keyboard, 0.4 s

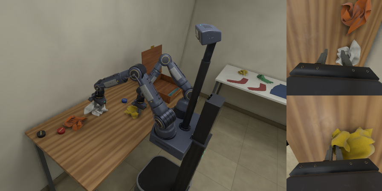R 65 968 1184, 0 100 0, -81 0 59, 9. L -264 854 1064, -14 98 10, -80 -17 58, 44. Base. Camera 1006, 6 55 83, 99 -11 0

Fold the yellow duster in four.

R> d7 f14 s6 x4
